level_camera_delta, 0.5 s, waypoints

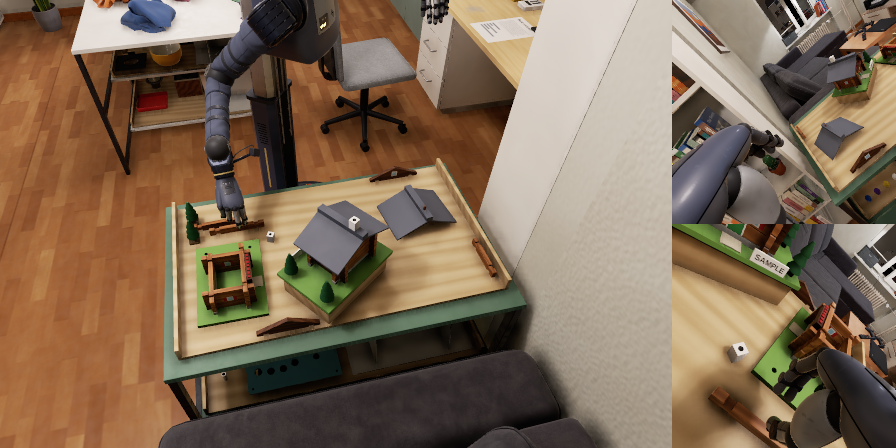R -297 1066 990, -1 100 -1, 33 -1 -94, 24, tips 15 27 124, 24 66 125, 6 66 125, -10 41 65, -22 39 59. L 287 689 1514, 2 97 -26, -8 26 96, 96, tips 15 12 123, 21 -106 124, 4 -106 125, -13 -107 122, -28 -104 102. Base. Camera 1144, 0 74 67, 100 1 0

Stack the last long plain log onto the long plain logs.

R496514513501512499500t500500500i500500500m500500500r500500500l500500499 L500500499 B500500500
